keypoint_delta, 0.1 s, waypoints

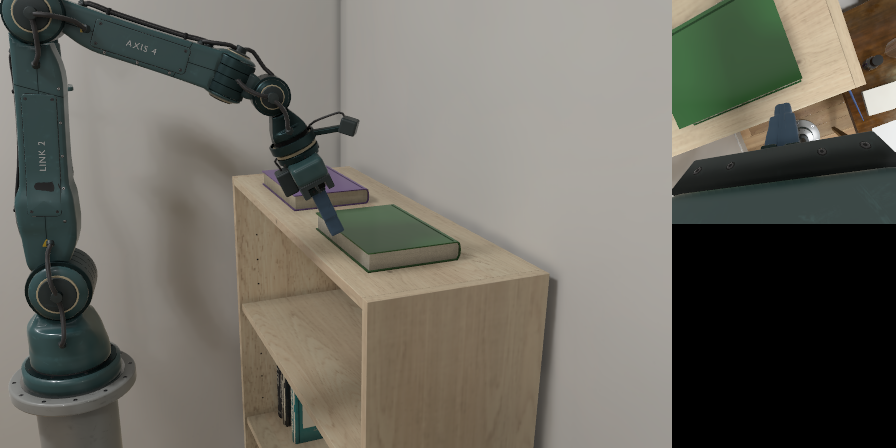R -3 319 1026, 41 91 10, 20 1 -98, 0. Camera 1438, 0 30 96, 100 0 0

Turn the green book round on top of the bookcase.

R506503494502500502503499493
